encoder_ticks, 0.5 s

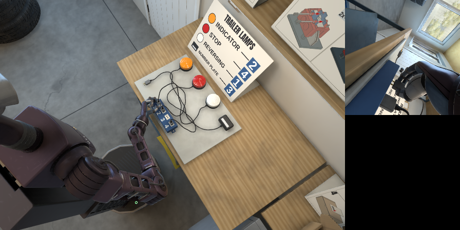R joints 12 31 -67 106 -60 -44 11, 445 -27 69, 92 -28 -26, 30 95 4, 14, tips 11 27 104, 20 53 105, 4 54 105, -9 36 47, -18 35 42. Torso joints 843. Base. Camera 212 -374 1056, 22 24 -94, 65 -76 -4
2189,2399,1284,3255,1371,1542,2174,14,11,27,104,20,53,105,4,54,105,-9,36,47,-18,35,42,843,0,0,2048

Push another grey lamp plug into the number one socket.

2157,2388,1309,3190,1207,1587,2381,0,16,54,92,18,40,100,4,40,99,-9,35,47,-18,35,42,843,0,0,2048
